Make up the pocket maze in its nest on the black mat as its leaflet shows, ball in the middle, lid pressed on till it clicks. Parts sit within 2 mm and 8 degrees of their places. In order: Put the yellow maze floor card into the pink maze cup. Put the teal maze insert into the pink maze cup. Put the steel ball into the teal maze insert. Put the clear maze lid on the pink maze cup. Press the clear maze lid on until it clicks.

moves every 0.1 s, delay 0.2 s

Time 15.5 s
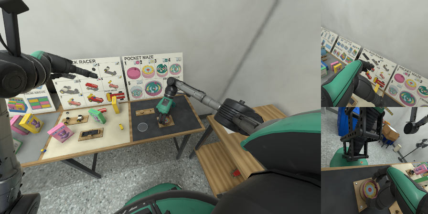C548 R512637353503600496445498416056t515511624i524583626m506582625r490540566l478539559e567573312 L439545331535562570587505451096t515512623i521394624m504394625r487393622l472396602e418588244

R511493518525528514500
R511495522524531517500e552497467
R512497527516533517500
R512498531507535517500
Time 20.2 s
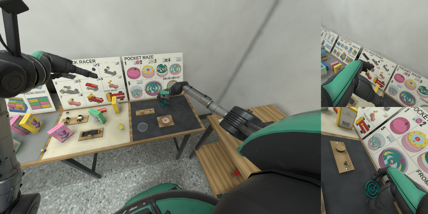C548 R511642392500600500426500567060t515509624i524584625m506584625r490540566l479539559e571578307 L439545331535562570587505451096t515512623i521394624m504394625r487393622l472396602e418588245

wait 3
R501500500t500505500i500494500m500495500
hold
Rt500505500i500495500m500495500
Rt500505500i500495500m500495500
Ri500495500m500495500
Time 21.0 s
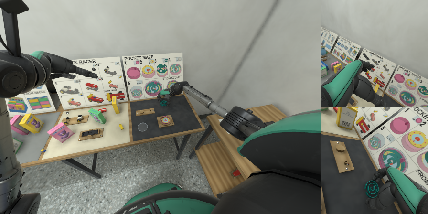C548 R511642392500600500426500567054t515511624i524580625m506581625r490540566l479539559e572578307 L439545331535562570587505451096t515512623i521394624m504394625r487393622l472396602e418588245

Rt500504500m500495500
Rt499500500i500496500m500495500
Rt500502500i499500500m500499500
R500500500t500504499r500501498l500500498
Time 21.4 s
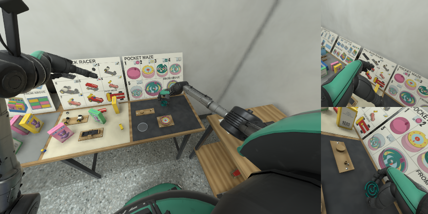C548 R511642392500600500426500567046t515513625i524574625m506574625r490540566l479539559e572578307 L439545331535562570587505451096t515512623i521394624m504394625r487393622l472396602e418588245

Rt500506499i499500500
Ri500498500m500498499r500500497l501500497
Rt500504500r500500498
hold
Rr500501499l500501499
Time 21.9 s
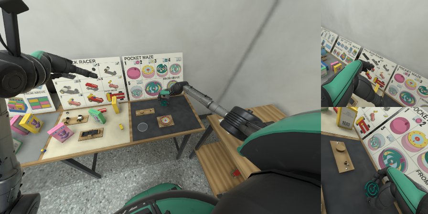C548 R511642392500600500426500567046t515514624i524575625m506575625r490540563l479539557e571578306 L439545331535562570587505451096t515512623i521394624m504394625r487393622l472396602e418588245

hold
hold
hold
R500500499
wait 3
R500499500
R500497499500501500500
R501491496500507500500
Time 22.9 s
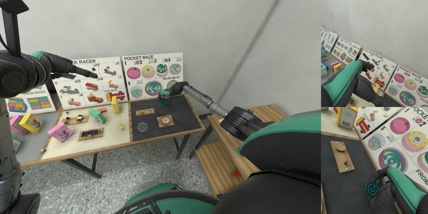C548 R511642392500600500426500567046t515514624i524575625m506575625r490541562l479540556e572578306 L439545331535562570587505451096t515512623i521394624m504394625r487393622l472396602e418588245

R501486490500515500500
R501485480500523500500
R501485470499530500500
R501487463499536501500
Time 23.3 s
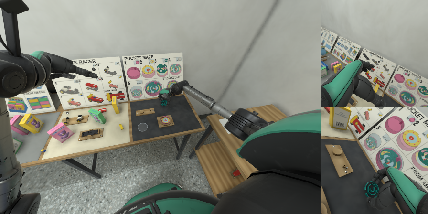C548 R511638389500600500436500577046t515514624i524575625m506575625r490541562l479540556e575578305 L439545331535562570587505451096t515512623i521394624m504394625r487393622l472396602e418588244

R501489459500539500500
R502493457500540500500
R502495457500540500500
R502499459500538500500
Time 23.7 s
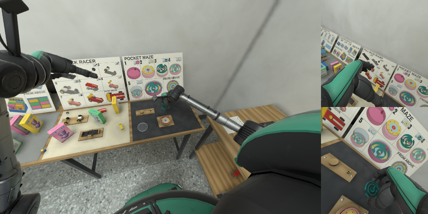C548 R512633373499600500482500598046t515514624i524574625m506575625r490541562l479540556e582583296 L439545331535562570587505451096t515512623i521394624m504394625r487393622l472396602e418588245

R501502463499535499500
R501506471499528499500
R500508480499520499500
R500506490499511499500
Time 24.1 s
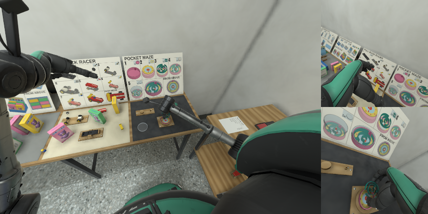C548 R513633357499600501534500594046t515514624i524574625m506575625r490541562l479540556e578591287 L439545331535562570587505451096t515512623i521394624m504394625r487393622l472396602e418588245

hold
hold
R499503499497500497500
R499506499496500495500
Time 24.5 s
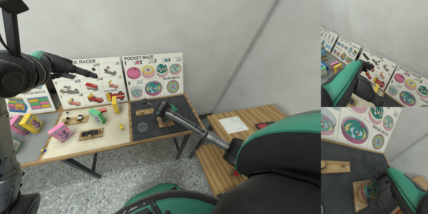C548 R513635354500600500546500589046t515514624i524574625m506575625r490541562l479540556e573594285 L439545331535562570587505451096t515512623i521394624m504394625r487393622l472396602e418588245

R499507500
R499505500499500499500
R499503500
R499501500500500501500
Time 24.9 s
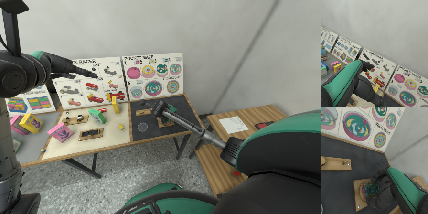C548 R513637353504600497546501589046t515514624i524574625m506575625r490541562l479540556e571595286 L439545331535562570587505451096t515512623i521394624m504394625r487393622l472396602e418588245

R500501500502500503500
R501501499502500504500
R501500499502500503500
hold
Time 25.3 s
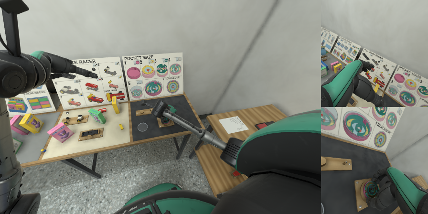C548 R513638354502600498547501589046t515514624i524574625m506575625r490541562l479540556e571595285 L439545331535562570587505451096t515512623i521394624m504394625r487393622l472396602e418588245

hold
Rt501503500m500499500
Rt500501500i500499500
R500500500t500499500i500501500m500501500
Rt500499500i500502500m500502500
Rt500498500i500502500m500502500
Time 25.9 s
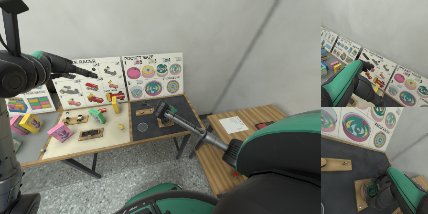C548 R513638353500600499547501589047t515513624i524575625m506575625r490541562l479540556e572595284 L439545331535562570587505451096t515512623i521394624m504394625r487393622l472396602e418588245

Rt500497500i500503500m500503500
Ri500505500m500505500r500500501l500500501
Rt499500500r500500502l500500502
Rt500501500i500503500r500499503
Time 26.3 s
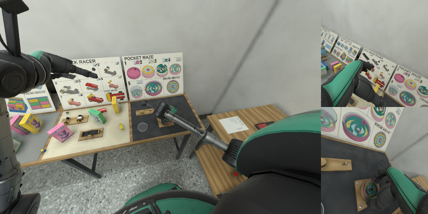C548 R513638353500600499547501589052t515511624i524578625m506578625r490541562l479540556e572595284 L439545331535562570587505451096t515512623i521394624m504394625r487393622l472396602e418588245

Rr500499503l500500502
hold
hold
R500495500l500499501e502497504
R499489501501500501500
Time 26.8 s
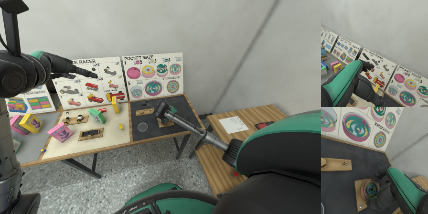C548 R513638353500600499547501589055t515511624i524582625m506582625r490540565l478540558e572595284 L439545331535562570587505451096t515512623i521394624m504394625r487393622l472396602e418588245

R497483502503500502500
R496482503506500503500
R495484504508500503500l501500500
R495488504508500502500
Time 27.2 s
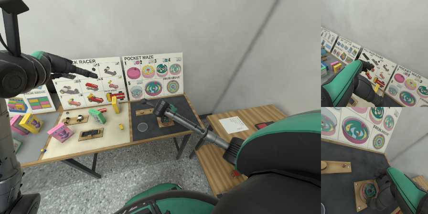C548 R512634354499600501547500589055t515511624i524582625m506582625r490540566l478539559e573594285 L439545331535562570587505451096t515512623i521394624m504394625r487393622l472396602e418588244

R496493502505500502500
hold
hold
hold
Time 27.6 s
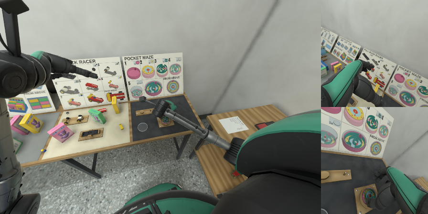C548 R510629356495599511547493588055t515511624i524582625m506582625r490540566l479539559e574594285 L439545331535562570587505451096t515512623i521394624m504394625r487393622l472396602e418588245

Ri499502500m500499500
Rt500495501i498508501m499490497
Rt500486501i495515501m499471480
Rt500480499i494518499m500466462
Rt500483497i494515497m501477458
Rm501491473
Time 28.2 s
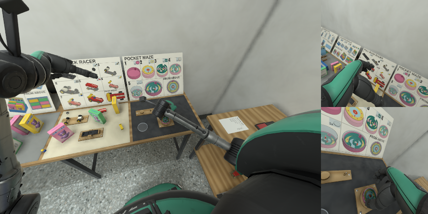C548 R510629356495599511547493588059t515505625i521591627m505567618r490540566l479539559e574594285 L439545331535562570587505451096t515512623i521394624m504394625r487393622l472396602e418588245

Rt500496499i498503499m501499489
Rm500500496
hold
R500499501t500511502i500495502
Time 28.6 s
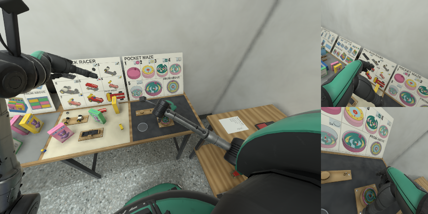C548 R510629356495599511547493588072t515488623i515606624m506544577r490540566l479539559e574594285 L439545331535562570587505451096t515512623i521394624m504394625r487393622l472396602e418588245

R499499502t500512502i500489502
R497498502501497500500t500512500i500489501
R496499503502494500500t501508498i500488497
R496499504504491500500t500509492i500490491
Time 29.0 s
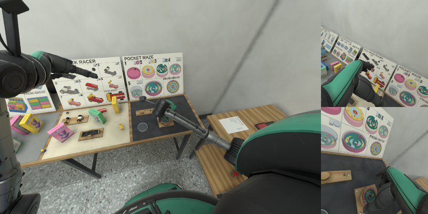C548 R510629356495599511547493588060t515497625i515600625m506544575r490540566l479539559e574594285 L439545331535562570587505451096t515512623i521394624m504394625r487393622l472396602e418588245

R495500505507489501500t500512484i500488484
R494501505510487502500t501510485i501489486
R494502505511486502500t501509490i501490492
R493502506512485501500t501511496i501490497
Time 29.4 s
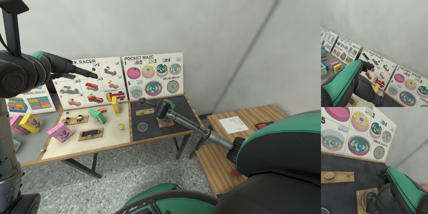C548 R508629358493598516536488592037t516511616i515582616m506544575r490540566l479539559e577593285 L439545331535562570587505451096t515512623i521394624m504394625r487393622l472396602e418588245

R492503506512485501500t501510499i502490500
R492503507512484500500t501510500i501490500
R492503507511483498500i501495500e514491503
R492504508510483496500i500496500e511490506
